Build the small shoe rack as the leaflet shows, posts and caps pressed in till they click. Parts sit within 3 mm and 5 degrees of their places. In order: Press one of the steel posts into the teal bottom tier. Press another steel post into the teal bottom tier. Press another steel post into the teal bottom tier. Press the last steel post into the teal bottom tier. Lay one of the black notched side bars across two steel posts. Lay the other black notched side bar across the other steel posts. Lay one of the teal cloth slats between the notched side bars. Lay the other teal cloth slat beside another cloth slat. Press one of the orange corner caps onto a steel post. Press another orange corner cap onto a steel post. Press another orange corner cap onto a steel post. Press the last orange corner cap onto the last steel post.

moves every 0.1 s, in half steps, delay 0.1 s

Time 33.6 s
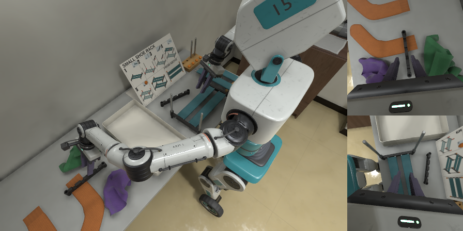C554 R528691433467593484454499589030e604623496 L389719331471591472430500572042e467637306

R497504594501536502500
R498504596501536502500
R497504594500536500500e540504503
R497504594501536502500e535502501
R499502593503536501500
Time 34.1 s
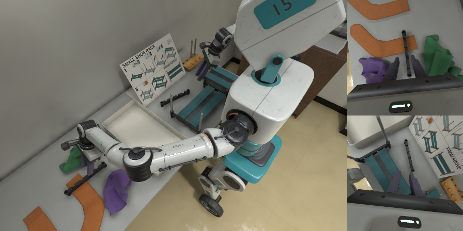C554 R527692459463593497487498599030e618626498 L389719331471591472430500572042e467637306

R501504594501536502500
R500504595501536502500
R500502595501536502500
R500502595501536502500
R499504593501536502500
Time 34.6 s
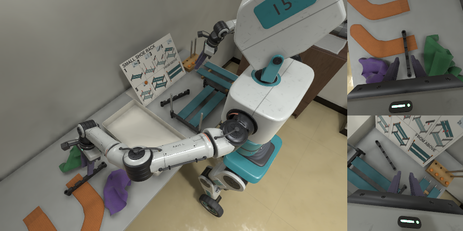C554 R527693486462592510521498598030e625629498 L389719331471591472430500572042e467637306

R500504595503536501500
R501504594503536501500e496496500
R501502592501536502500
R501502592501536502500
R501504594501536502500
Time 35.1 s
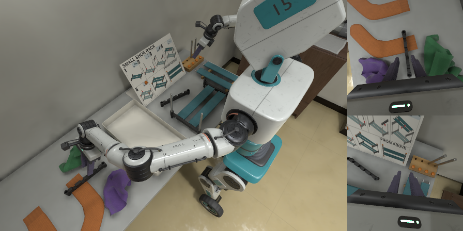C554 R527694512467592523553498585030e625629498 L389719331471591472430500572042e467637306

R501504594501536502500
R501502592501536502500
R503502592503536501500
R502502590503534501500
R503502576501528502500
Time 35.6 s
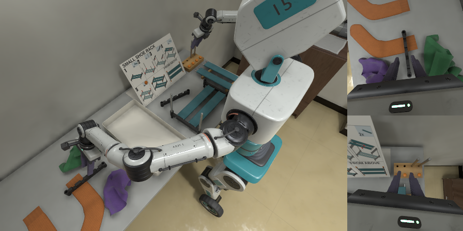C554 R528695538475591533579499561030e617630499 L389719331471591472430500572042e467637306

R501502556501522502500
R501500530503512501500
hold
hold
R500500500
